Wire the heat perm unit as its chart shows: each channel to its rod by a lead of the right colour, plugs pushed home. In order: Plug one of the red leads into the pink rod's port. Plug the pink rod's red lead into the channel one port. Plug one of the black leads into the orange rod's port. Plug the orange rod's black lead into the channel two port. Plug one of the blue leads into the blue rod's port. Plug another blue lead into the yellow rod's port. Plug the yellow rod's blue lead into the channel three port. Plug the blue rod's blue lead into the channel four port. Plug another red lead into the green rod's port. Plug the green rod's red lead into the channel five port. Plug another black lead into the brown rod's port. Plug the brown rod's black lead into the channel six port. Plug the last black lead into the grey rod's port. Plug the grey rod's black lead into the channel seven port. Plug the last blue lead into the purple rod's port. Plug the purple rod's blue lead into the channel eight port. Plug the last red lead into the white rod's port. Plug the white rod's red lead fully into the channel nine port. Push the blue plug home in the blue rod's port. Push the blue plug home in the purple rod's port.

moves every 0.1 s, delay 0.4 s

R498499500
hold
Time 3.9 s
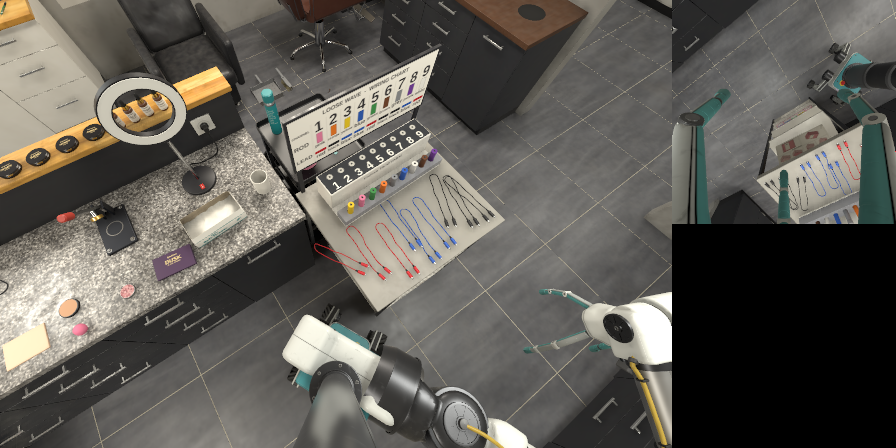C566 R640701265500600500412500548175t500404700i583548700m417548700e629649176 E529566

R498498500
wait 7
Rt500506500i495497500m505497500
R498500500t500512500i490494500m510494500
Rt500512500i490494500m510494500
Rt500511500i491495500m509495500
Rt500511500i490495500m510495500
Rt500511500i491495500m509495500
Rt500511500i491495500m509495500
Rt500511500i491494500m509494500
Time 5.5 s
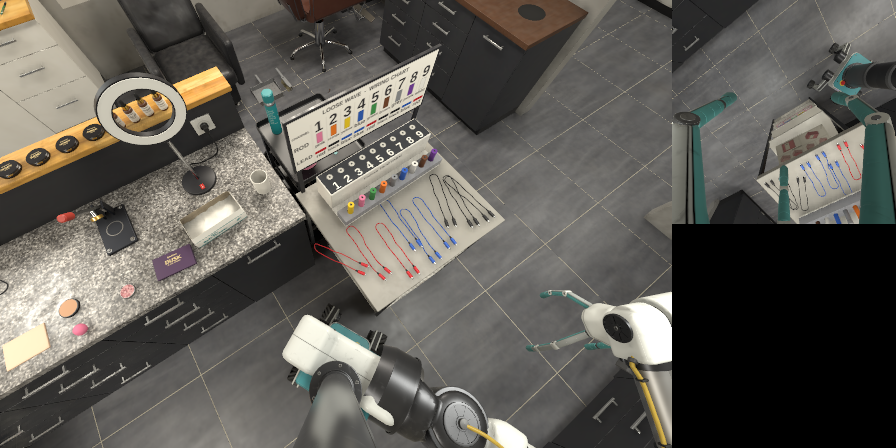C566 R640701265500600500412500548156t500416700i573542700m427542700e629649176 E529566

Rt500511500i491494500m509494500
Rt500511500i490494500m510494500
Rt500511500i490495500m510495500
Rt500511500i490495500m510495500
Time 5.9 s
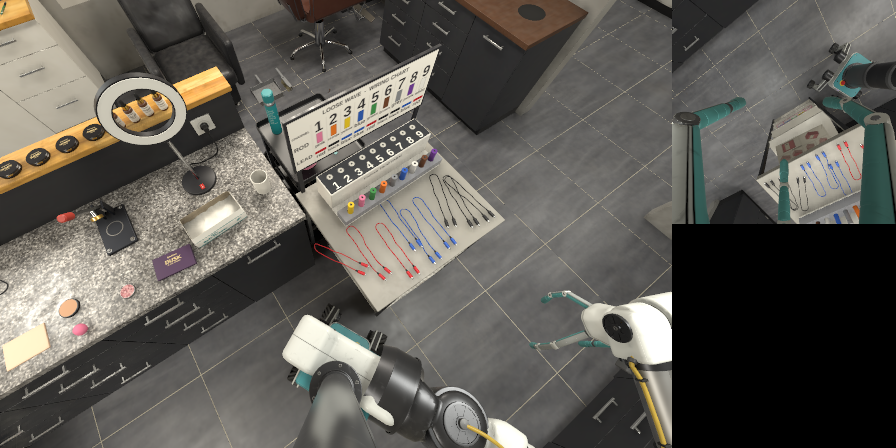C566 R640701265500600500412500548129t500430700i562536700m438536700e629649176 E529566

Rt500512500i490494500m510494500
Rt500512491i490494497m510494497
Rt500512479i490494486m510494486
Rt500512470i490494476m510494476
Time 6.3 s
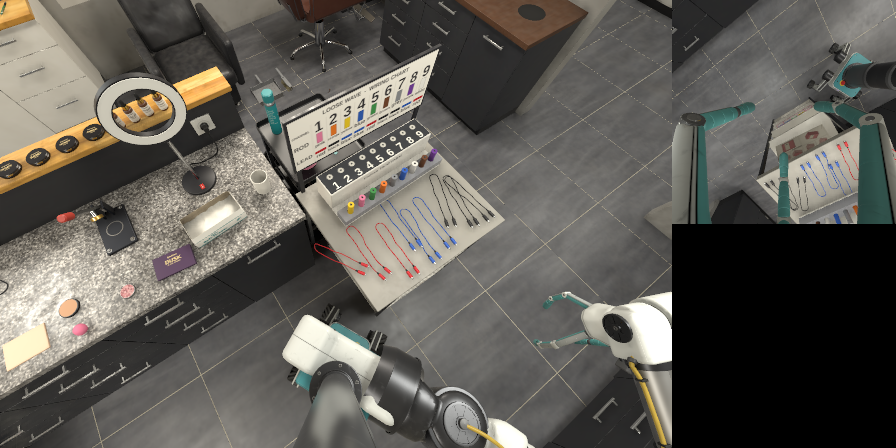C566 R640701265500600500412500548099t500445700i549528700m451528700e629649176 E529566

Rt500511479i490494473m510494473
Rt500511490i491495483m509495483
Rt500510498i492495493m508495493
Rt500505500i494497499m506497499
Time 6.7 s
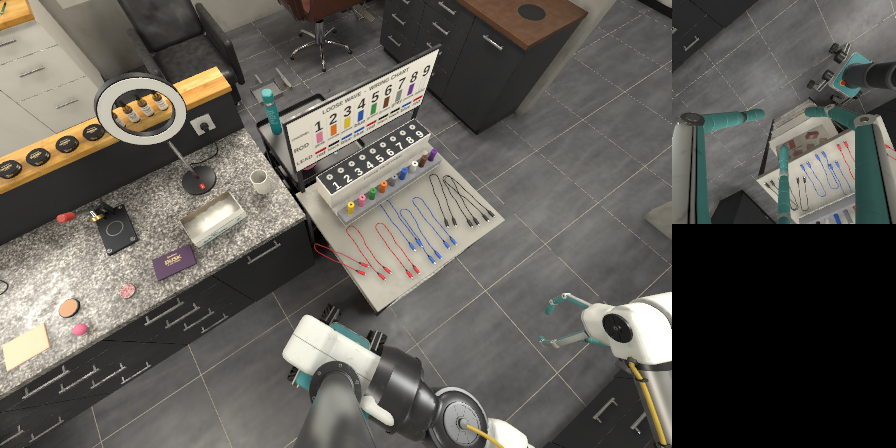C566 R640701265500600500412500548065t500463689i534520694m466520694e629649176 E529566

Rt500504500i495497499m505497499
Rt500503499i497498498m503498498
Rt500509496i491495495m509495495
Rt500502499i498499499m502499499
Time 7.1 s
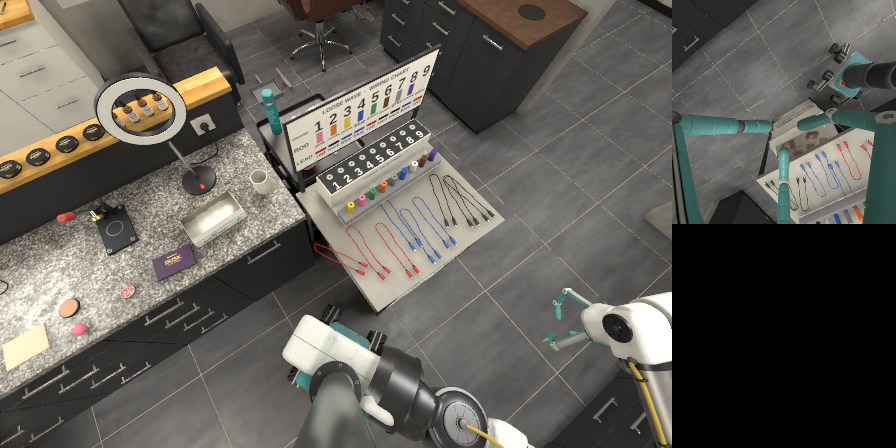C566 R640701265500600500412500548035t500478668i522512668m478512668e629649176 E529566

Rt500497502i501501502m499501502
hold
Rt500498501
hold
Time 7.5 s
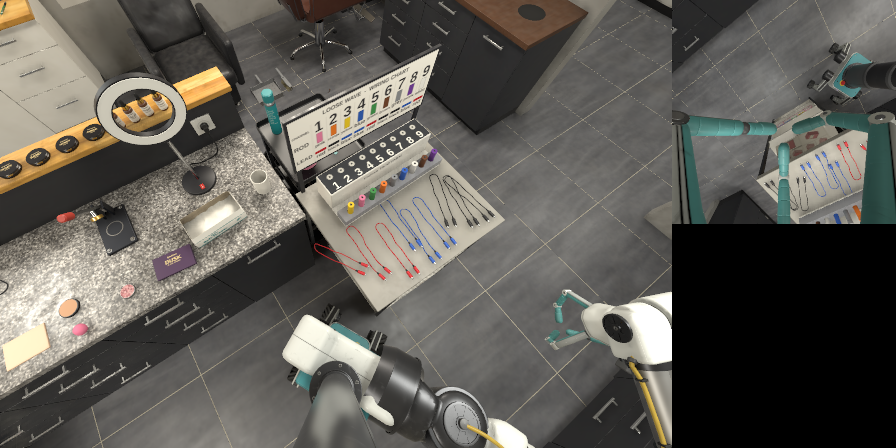C566 R640701265500600500412500548020t500484666i515508665m485508665e629649176 E529566

hold
hold
hold
R497498499
R497497499
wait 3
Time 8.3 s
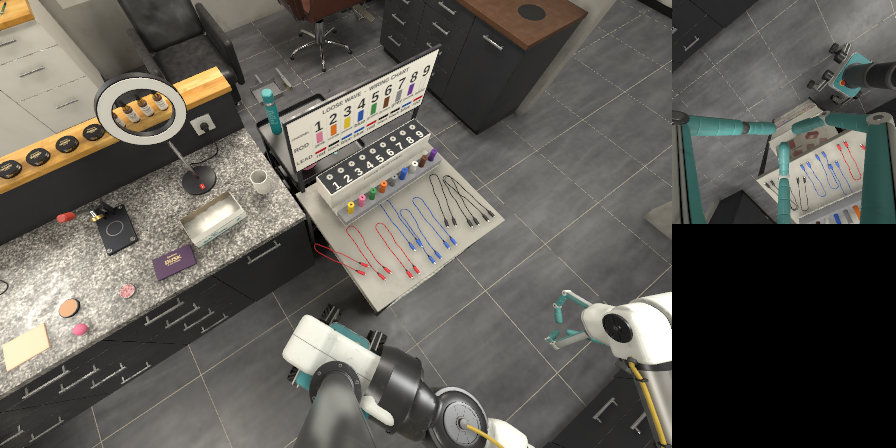C566 R640701265500600500412500548024t500482667i516509667m484509667e629649176 E529566

R498498500
R498494500e497492497
R498486500e497479495
R498477500e496466494
R498471500e496458494
R498471499e495457494
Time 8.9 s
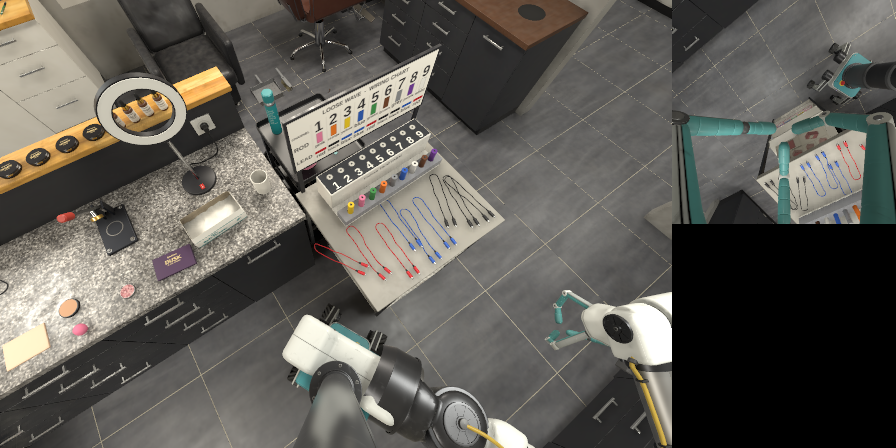C566 R639701265500600500412500548024t500482667i516509667m484509667e629649176 E529566

R498475500e495462494
R498484499e495471495
R498492500e496482496
hold
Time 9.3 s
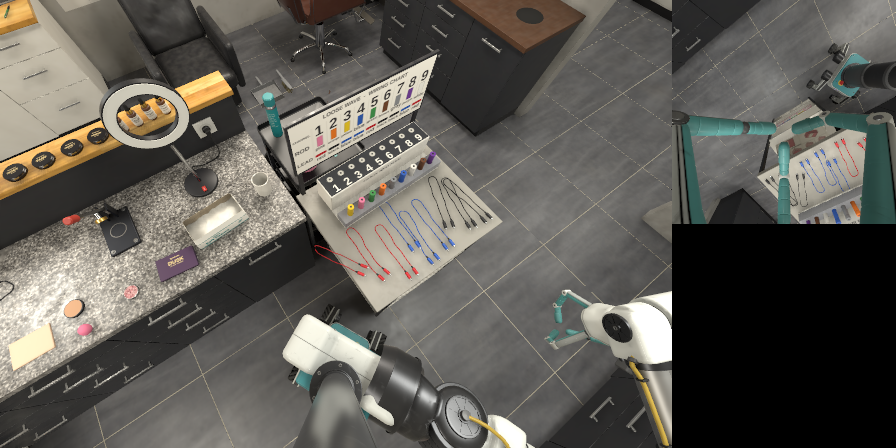C566 R639701265500600500412500548024t500482667i516509667m484509667e629647176 E529566

hold
hold
hold
B499498502
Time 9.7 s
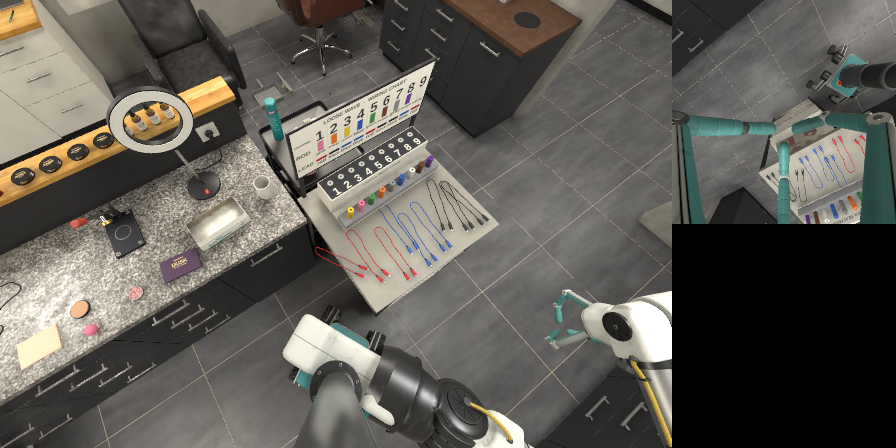C566 R639701265500600500412500548024t500482667i516509667m484509667e628642176 E529566

B498495506
B497490512
B496485519
B494480525
B492476530
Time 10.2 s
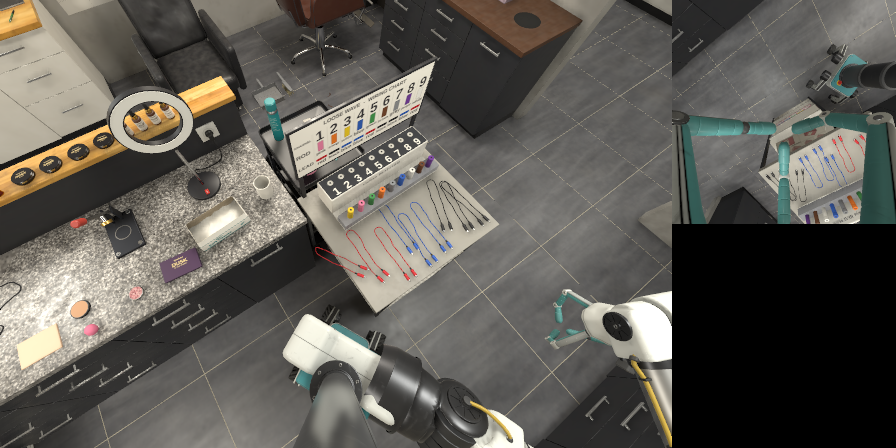C566 R640701265500600500412500548024t500482667i516509667m484509667e628642175 E529566

B491472535
B490468541
B490464546
B488460551
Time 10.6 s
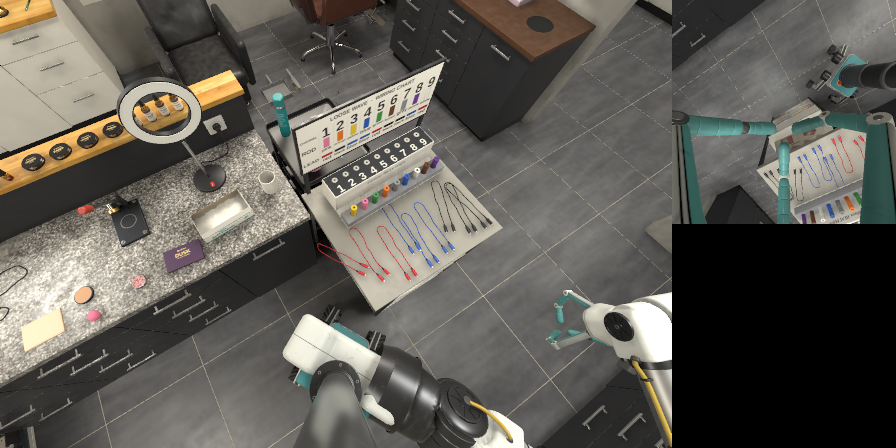C566 R641701264500600500412500548024t500482667i516509667m484509667e630641174 E529566

B487455555
B486452560
B486448564
B485446568
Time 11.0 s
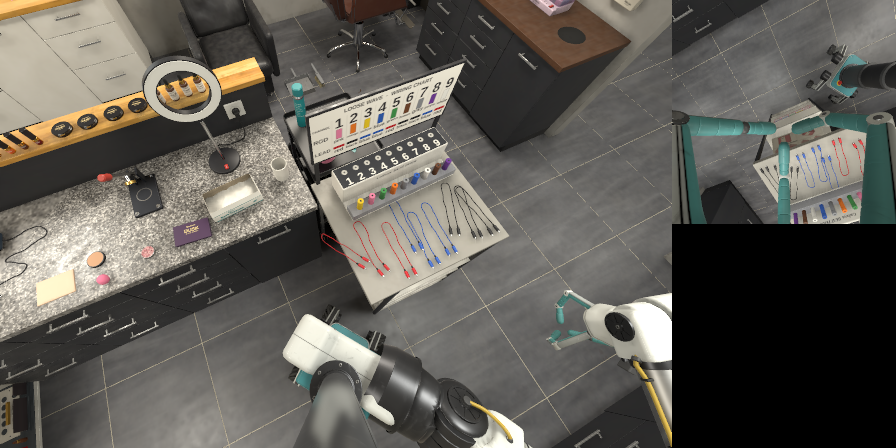C566 R641701265500600500412500548024t500482667i516509667m484509667e629641174 E529566

B485442572
B484440575
B484438578
B483436580
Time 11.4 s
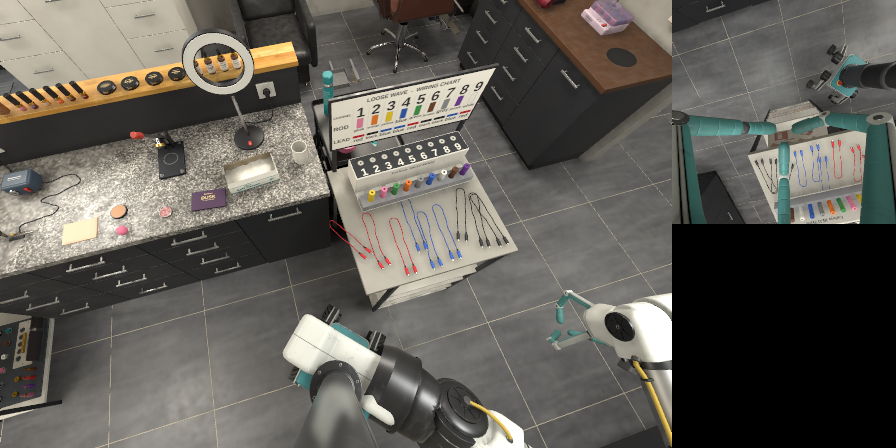C566 R641701265500600500412500548024t500482667i516509667m484509667e629641175 E529566

B483434582
B482432584
B483432585
B482431586
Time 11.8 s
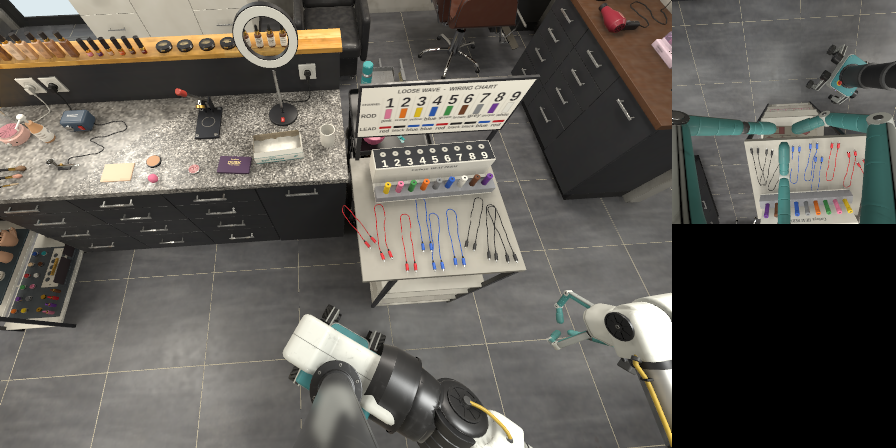C566 R641701265500600500412500548024t500482667i516509667m484509667e629641175 E529566

B482430587
B482430587
B483430586
B483431586
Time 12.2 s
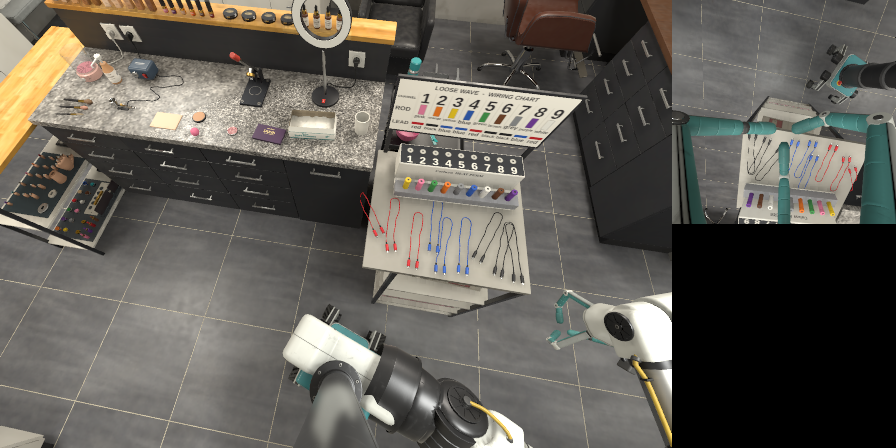C566 R641701265500600500412500548024t500482667i516509667m484509667e629641175 E529566

B483432585
B483434583
B483435581
B483437579
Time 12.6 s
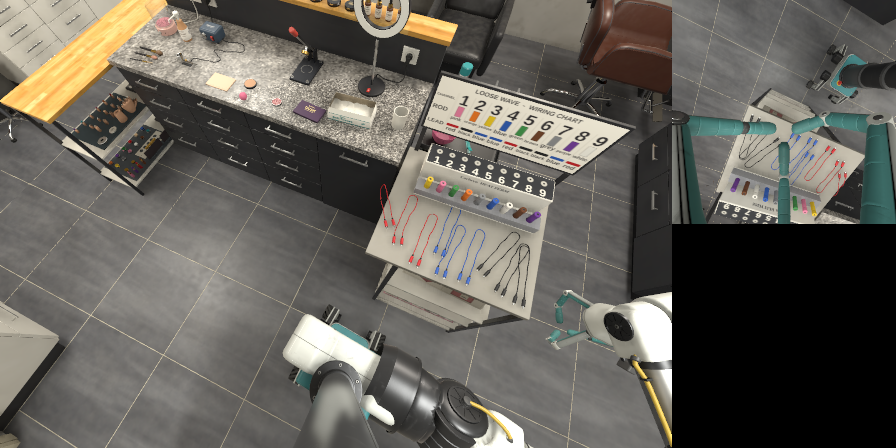C566 R640701265500600500412500548024t500482667i516509667m484509667e629642176 E529566

B484439577
B484441574
B485443570
B485447566
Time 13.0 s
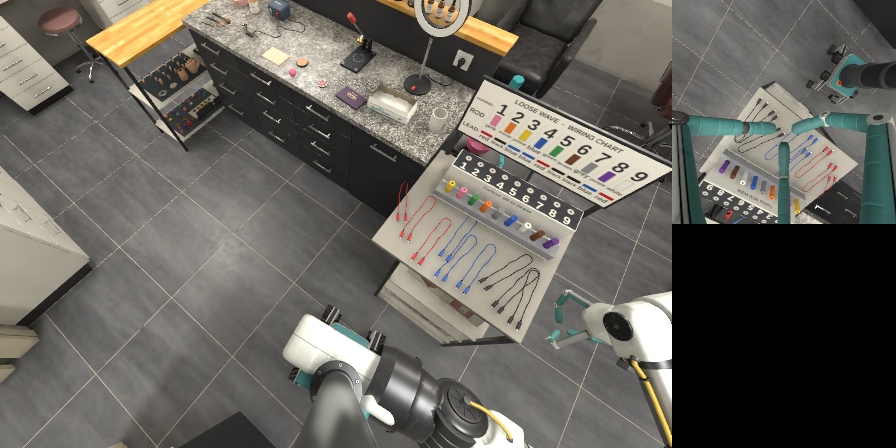C566 R640701265500600500412500548024t500482667i516509667m484509667e628642176 E529566

B486450562
B487454558
B488457554
B489462549
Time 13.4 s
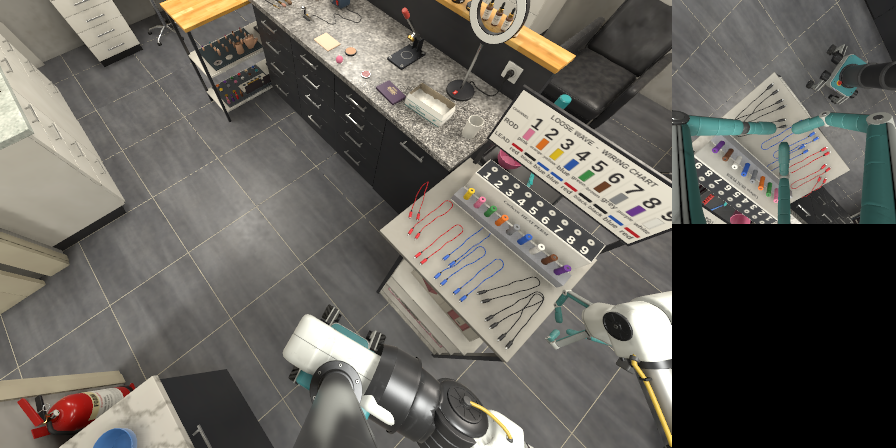C566 R640701265500600500412500548024t500482667i516509667m484509667e628642176 E529566

B490466543
B491470538
B492474533
B493478528
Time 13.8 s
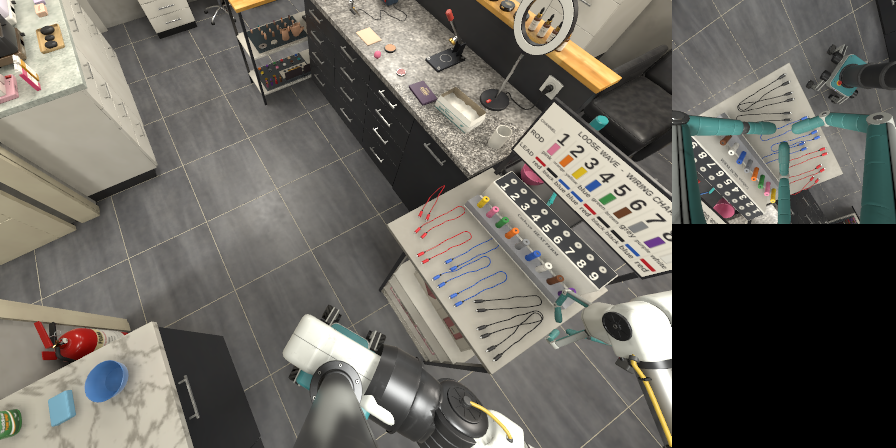C566 R639701266500600500412500548024t500482667i516509667m484509667e627642176 E529566

B494483522
B496487516
B498492510
hold
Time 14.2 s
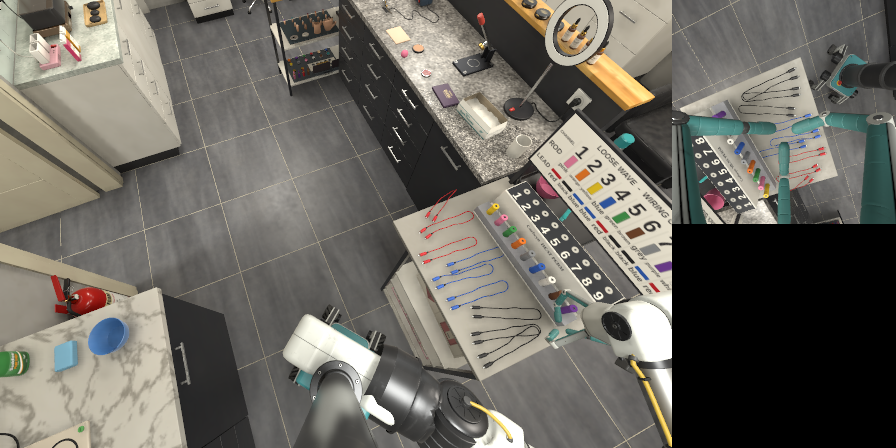C566 R639701266500600500412500548024t500482667i516509667m484509667e627642176 E529566

hold
hold
hold
hold
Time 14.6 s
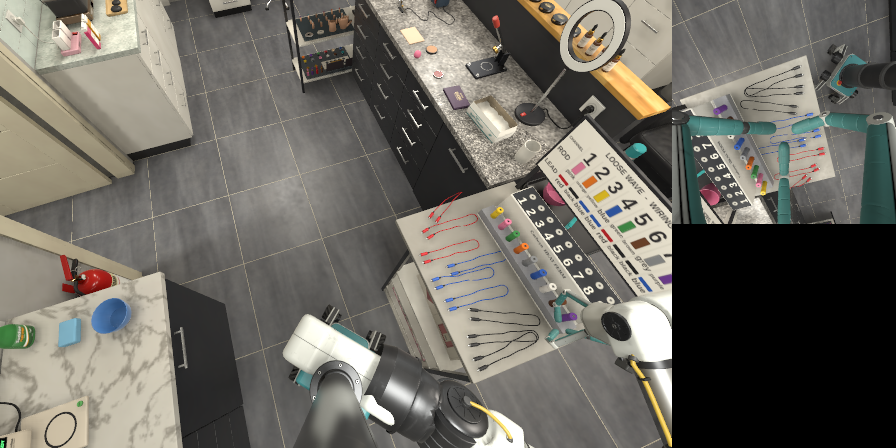C566 R638701266500600500412500548024t500482667i516509667m484509667e627642177 E529566

hold
E498500
E485498
E459495
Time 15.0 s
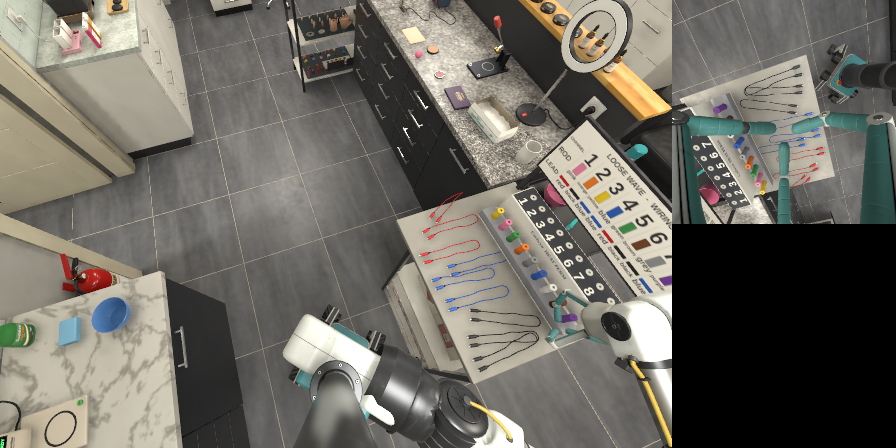C566 R639701266500600500412500548024t500482667i516509667m484509667e628642176 E529566

E425491
E392487
E366483
E350481
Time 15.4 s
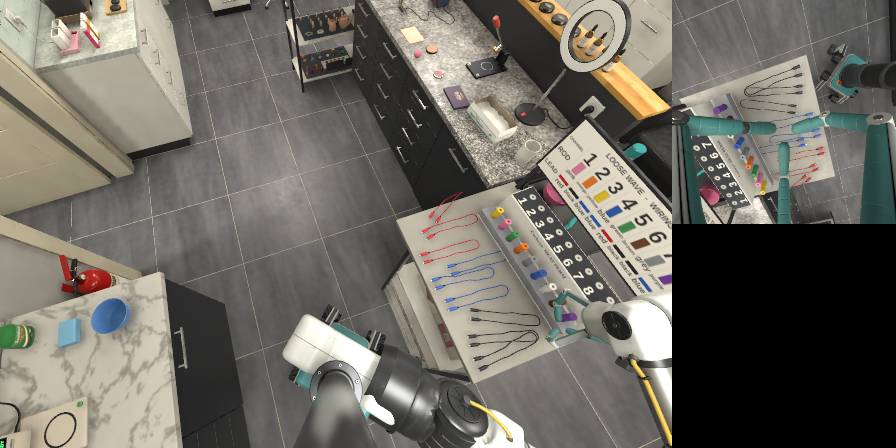C566 R639701267500600500412500547024t500482667i516509667m484509667e629642177 E528566

E345480
E352482
E371484
E401488
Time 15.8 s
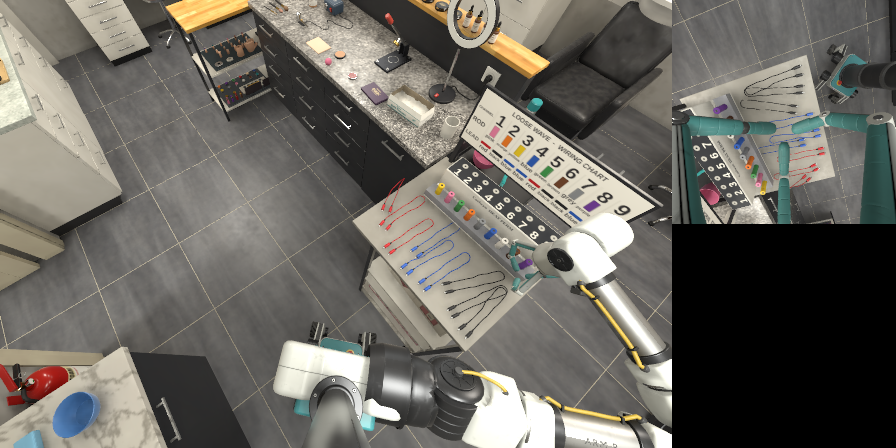C563 R618701316500600500401500512024t500482667i516509667m484509667e641642228 E507564

E437492
hold
hold
hold
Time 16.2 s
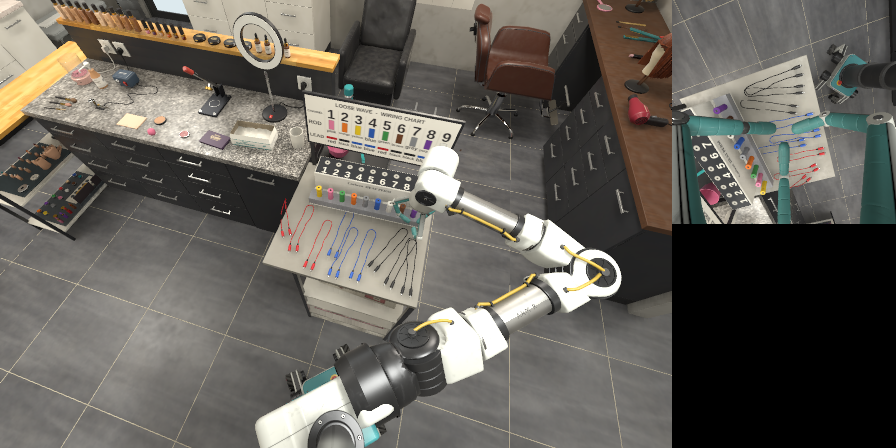C559 R549703369500600500413500452024t500482667i516509667m484509667e619643312 E471559

hold
hold
hold
hold
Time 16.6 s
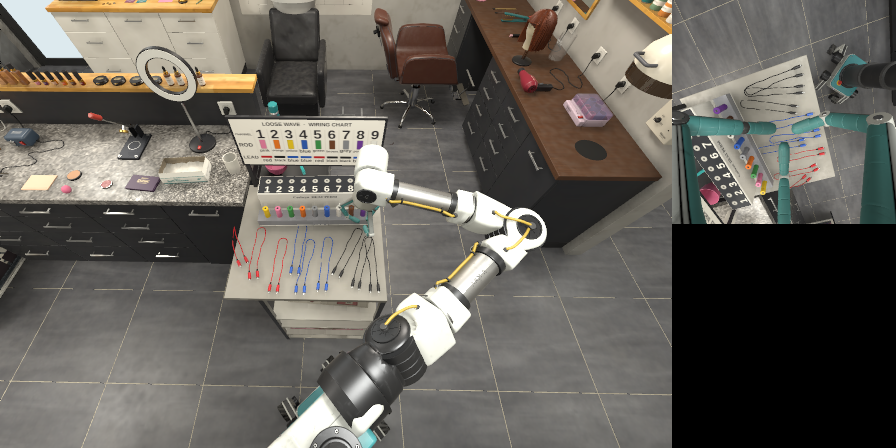C558 R519703377500600500425500434024t500482667i516509667m484509667e599644335 E459558

R499499499
R498503501501498499500
R497509504501496498500
R495517507502494497500e496511507
R492524511503491496500e493516511
R488531514505488495500e488520515
R484536516506485493500
R479540517507482492500
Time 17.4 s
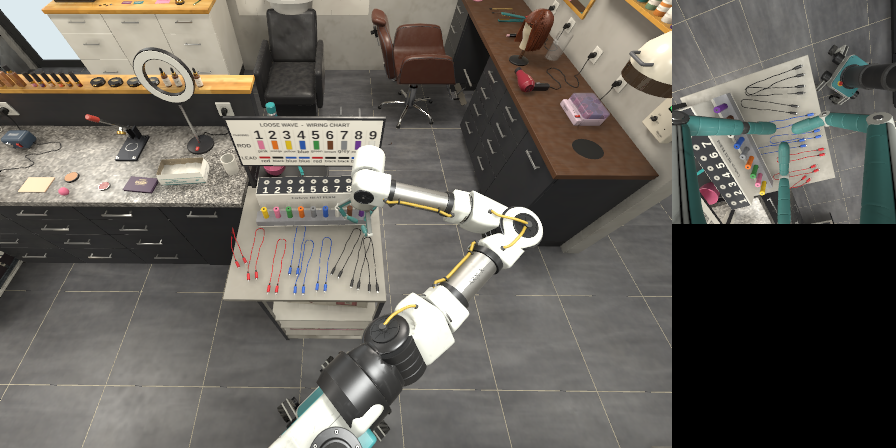C558 R518704378501600500426501432024t500482667i516509667m484509667e598645337 E458557

R474541517508479491500
R468542516510476489500e470529525
R463539514512473488500e464522526
R456535513514470487500e461518526
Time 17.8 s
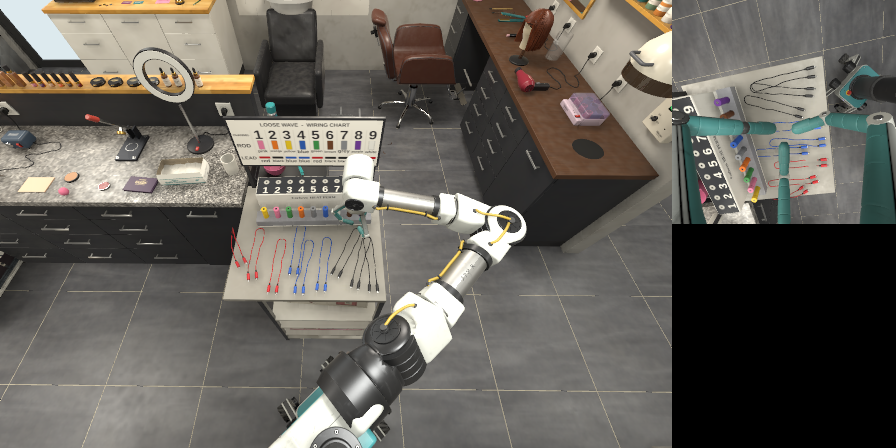C558 R515714383506600505436508424024t500482667i516509667m484509667e594652342 E458557

R452531510515468486500e456516526
R448526507517467486500e454516524
R446519505518466486500e453511522
R444512502519466486500e454511519
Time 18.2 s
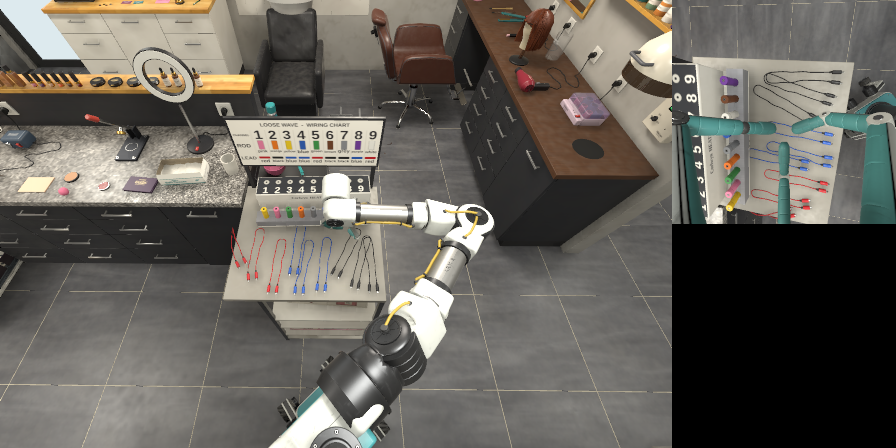C558 R506729390515597517460522411024t500482667i516509667m484509667e582663351 E458557

R445506499519467486500e454506517
R447502495519469487500e456504514
R450498493518471488500e459498512
R455495491517473489500e465497509
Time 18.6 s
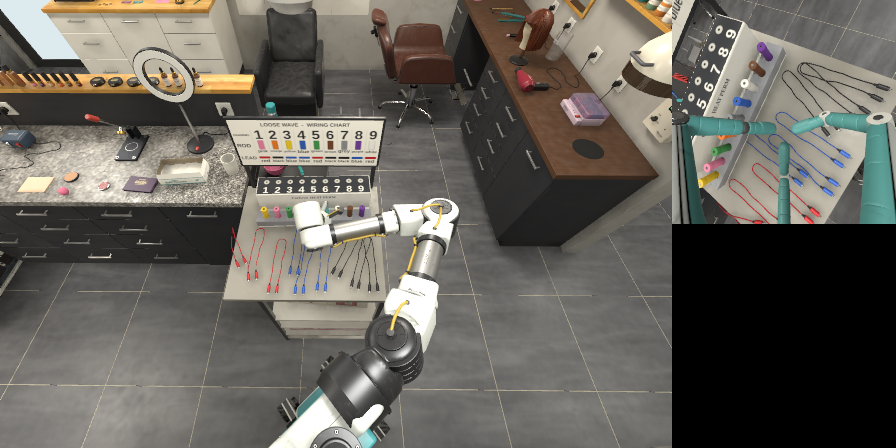C558 R489738395519589541501542409024t500482667i516509667m484509667e566668361 E458557

R461493490515477491500e470495507
R468493490513481493500e478496505
R475494491511485495500e483498503
R483495493508490496500e490499502
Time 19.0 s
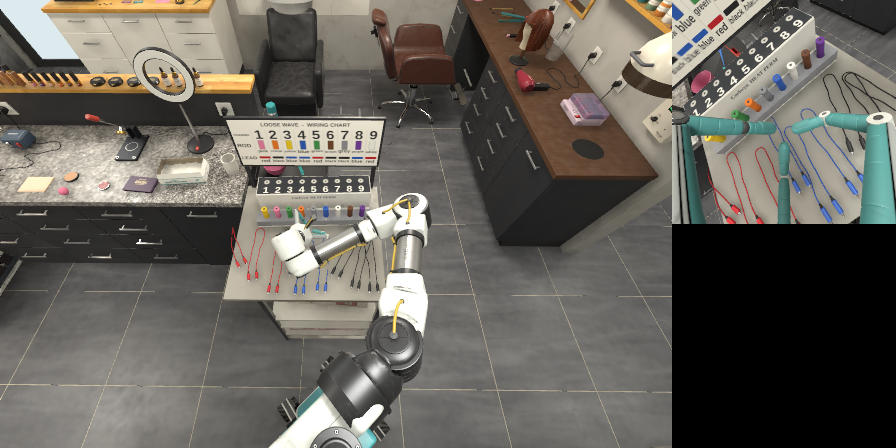C558 R471739396513574566541557428024t500482667i516509667m484509667e549670366 E458557

R491496496504494498500e497497501
Re501498500
R499498498
R500499498500500500500
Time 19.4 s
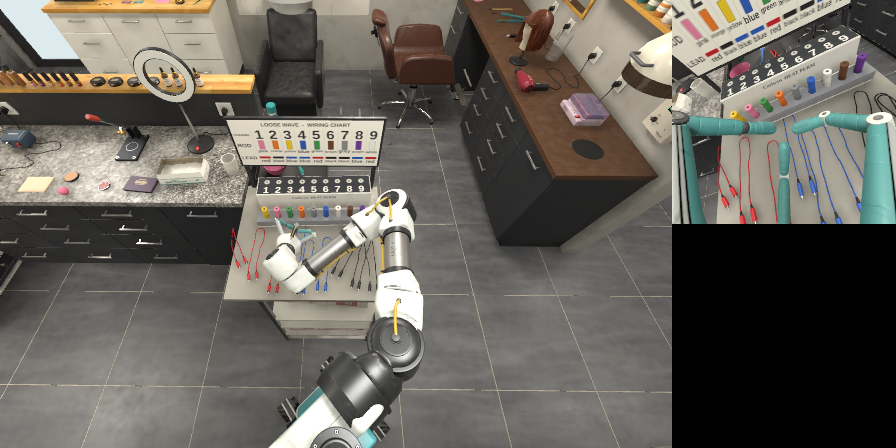C558 R458736395501562579561562451024t500482667i516509667m484509667e539669369 E458557

hold
hold
R484508499497498500500
R467518501493496499500
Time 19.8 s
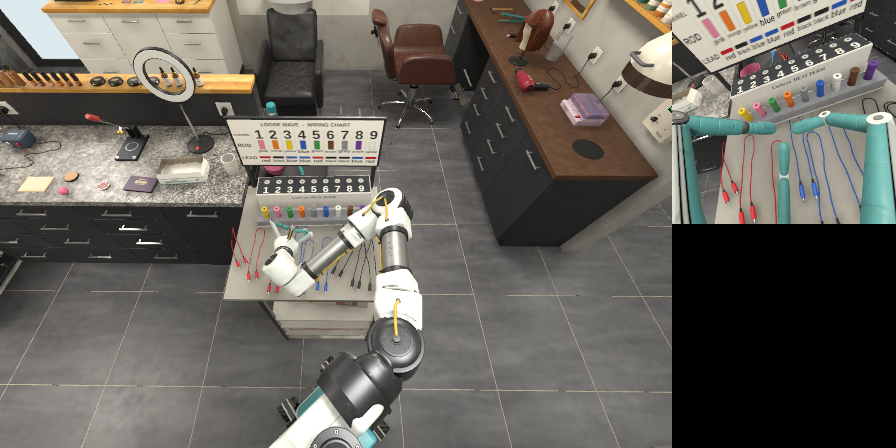C558 R456735394498559581565562456024t500482667i516509667m484509667e537668369 E458557

R452527502490494499500
R446529503489493499500
R445530502488492499500
R445530502488492499500
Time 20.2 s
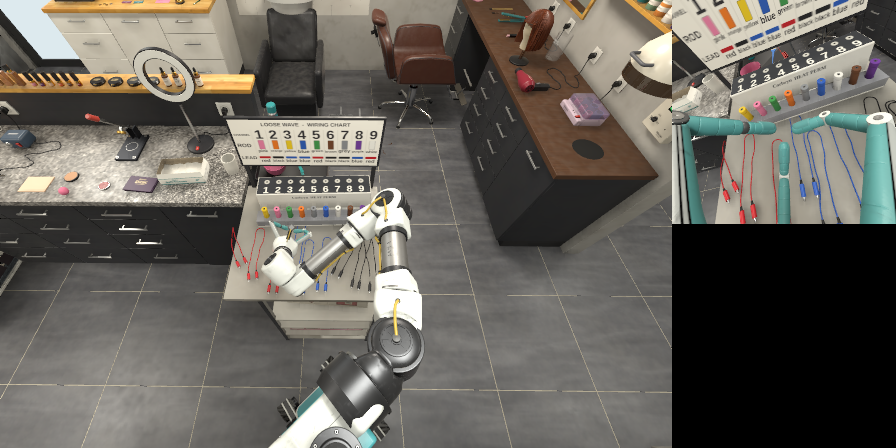C557 R453737394497560580566561456024t500482667i516509667m484509667e536669369 E458557

R445530502488492499500
R445531502488492500500
R444530502488491500500
R445530502488491501500
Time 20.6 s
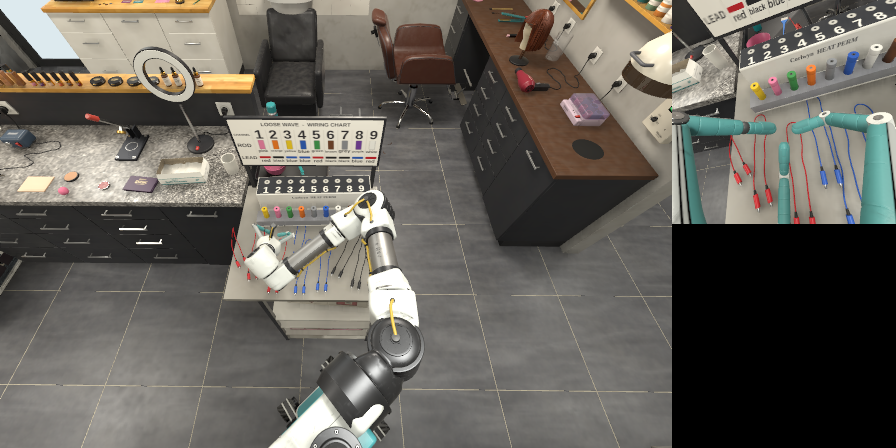C558 R435748395493570571570554454024t500482667i516509667m484509667e525671369 E458557

R445529503489491501500
R445530503489491502500e463509488
R445530502489491502500
R446529502489491502500
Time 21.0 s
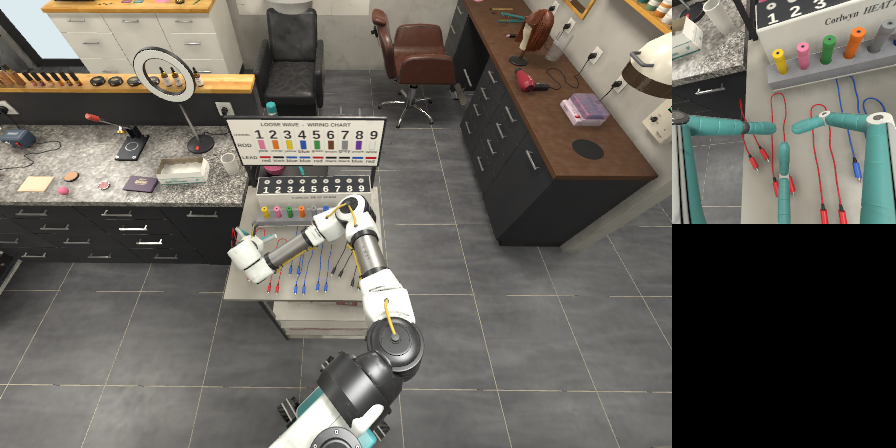C558 R416760396488580559575546453024t500482667i516509667m484509667e512674368 E458557

R449527502490491502500
R456524502491492501500
R471515500
R485506499
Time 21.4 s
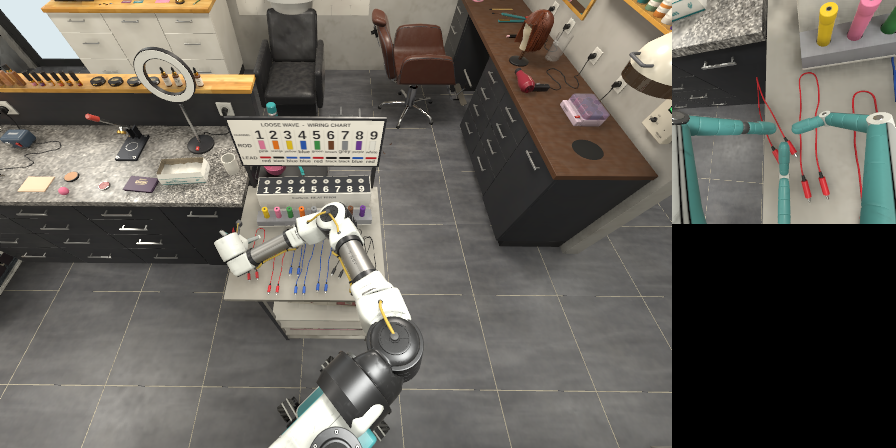C558 R397771396482587546579541455024t500482667i516509667m484509667e498678363 E458557

R496500499500499501500
hold
hold
R502499498
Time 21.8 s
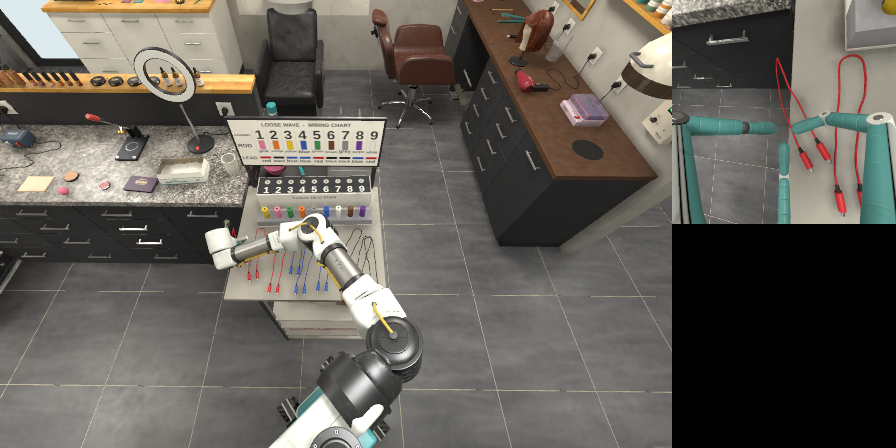C558 R383780397478591536583537458024t500482667i516509667m484509667e485682356 E458557

R505499499 B501501501
R511499501500501500500 B504503504
R517499503500502500500 B506505507
R522499504500503500500 B508507510
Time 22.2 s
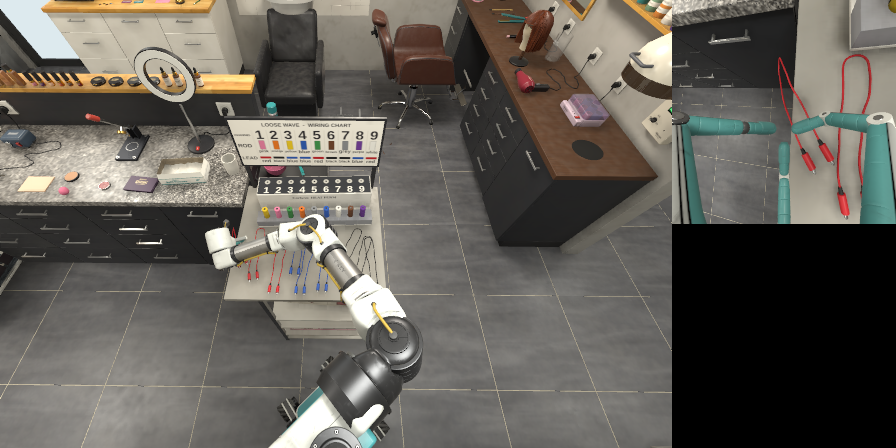C558 R382780397477591536583537458024t500482667i516509667m484509667e484682356 E458557

R527499504 B510508511
R532498504500503500500 B512509512
R534499505500503500500 B512510513
R534499505500503500500 B511510513
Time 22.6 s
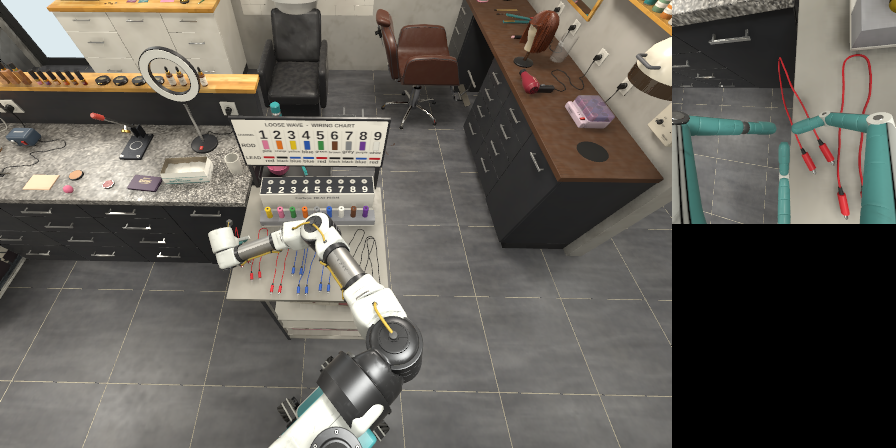C558 R386780397478591536582538457024t500482667i516509667m484509667e487682357 E458557

R532499504500503500500 B510508512
R529498503 B509507511
R524499503500502499500 B507505508
R517499502 B505504505
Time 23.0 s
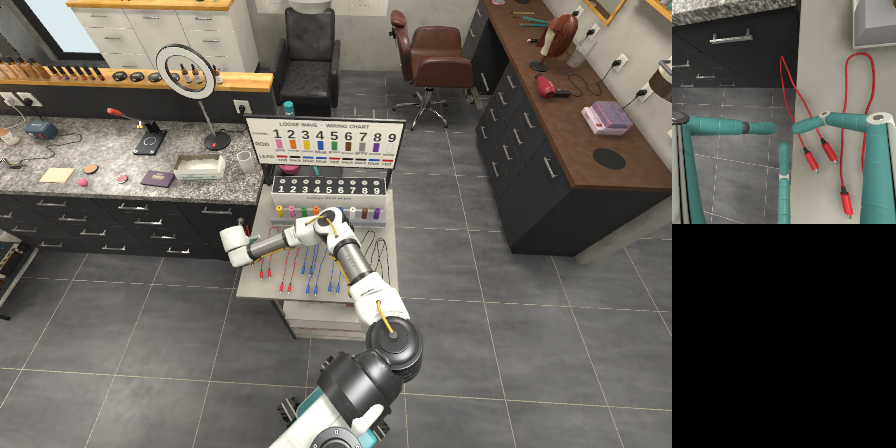C558 R397780399479590537580538454024t500482667i516509667m484509667e498681361 E458557

R509499500
hold
hold
hold
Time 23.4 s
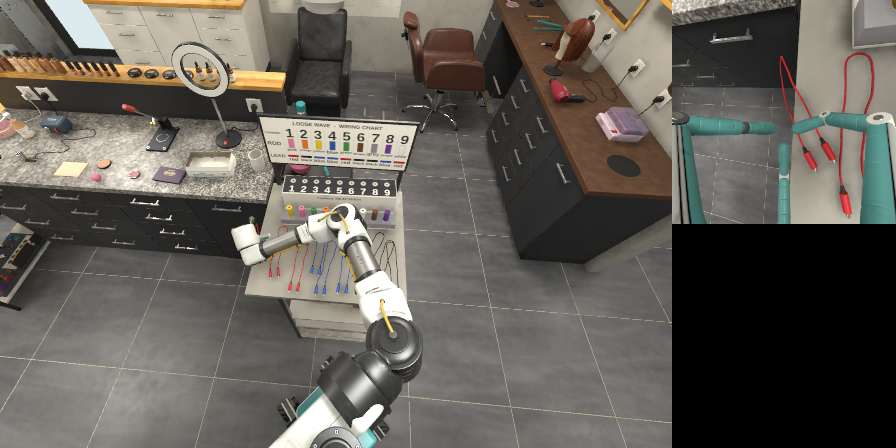C558 R407780402480590538579537452024t500482667i516509667m484509667e507681365 E458557

hold
hold
R501503495495502496500
R503507492490504492500
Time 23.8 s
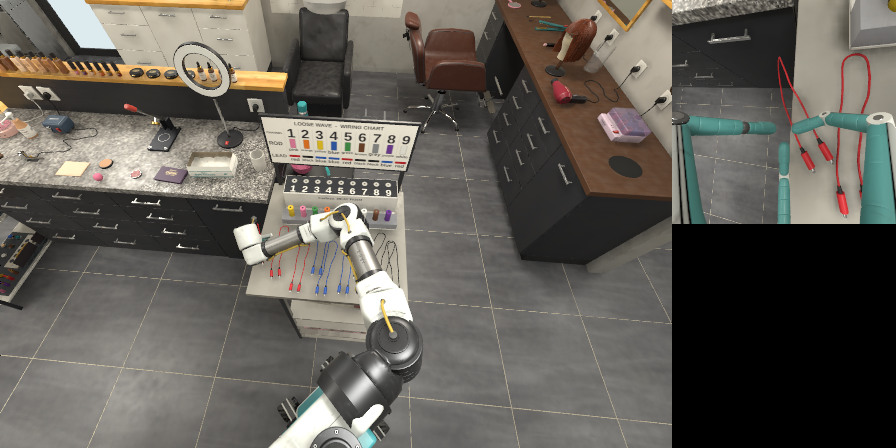C557 R408780402480591538579537452024t500482667i516509667m484509667e507681365 E458557

R503511489486506489500
R504512488485507488500
R504511487485507488500
R504511488485506488500
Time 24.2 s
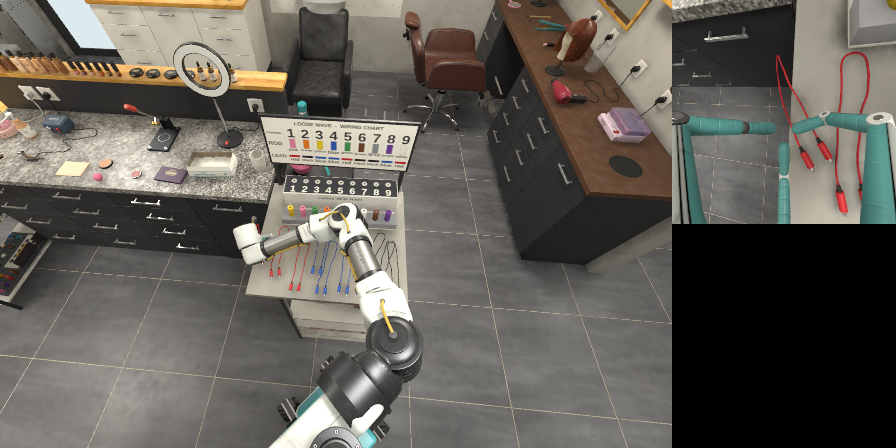C558 R408781401483592535580534450024t500482667i516509667m484509667e506681365 E458557

R504512488485506488500
R504513488485506488500
R503514488487505490500
R502515491491504492500
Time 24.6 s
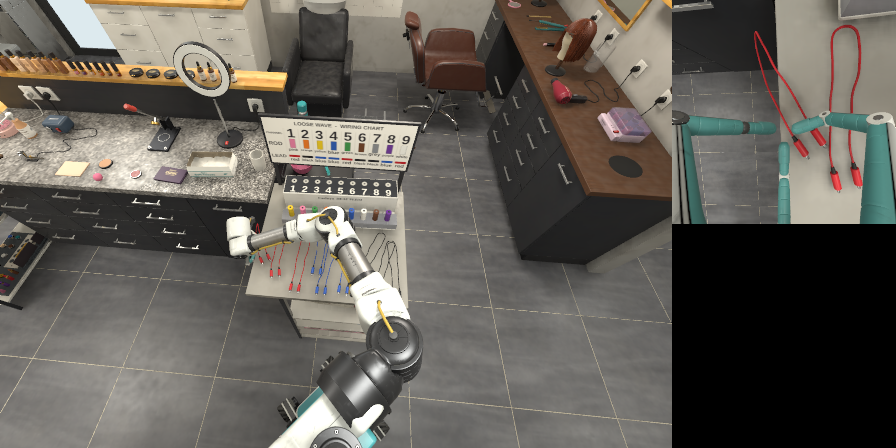C558 R411786397498598519578514440024t500482667i516509667m484509667e497681362 E458557

R502514494494503495500
R502513496497502497500
R502508497
hold
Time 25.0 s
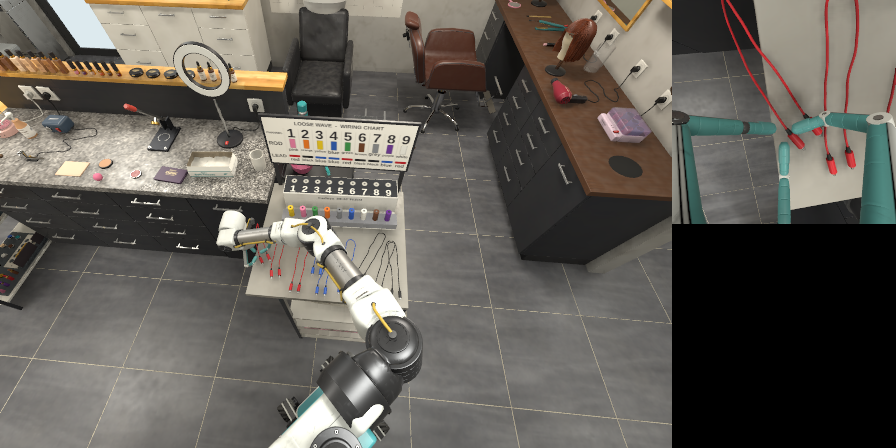C558 R413791392511599502575493434024t500482667i516509667m484509667e485684356 E458557

hold
Rt500502501i498499500m502499500
Rt500504501i496497500m504497500
R501500497t500504501
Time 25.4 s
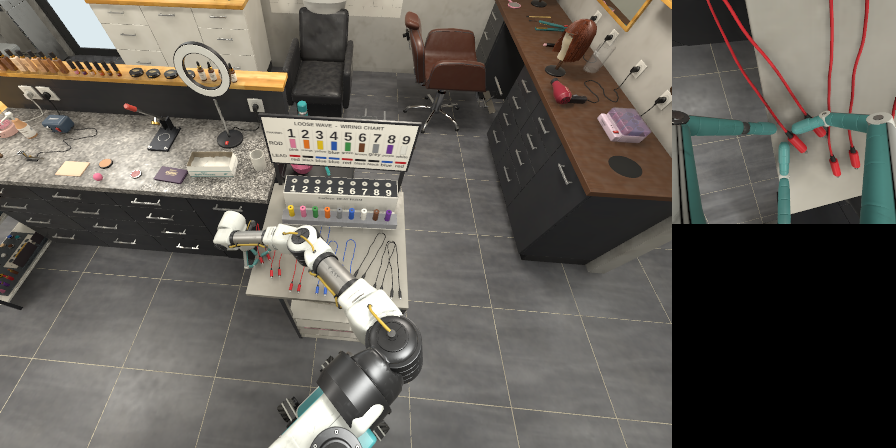C558 R414795391515599497573487433023t500482667i516509667m484509667e477688350 E458557

Rt500504500i496498500m504498500
Rt500504500i496498500m504498500
Rt500504500i496498500m504498500
Rt500504501i501500500m500501500
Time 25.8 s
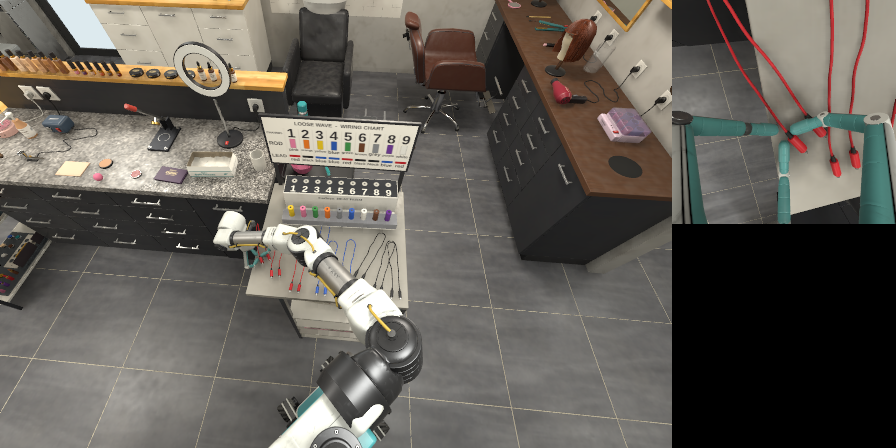C557 R414795391515599498573488433016t500486667i513507667m487507667e477688350 E458557

Rt500504501i501501500m499501500
Rt500504501
Rt500505500
Rt500505500
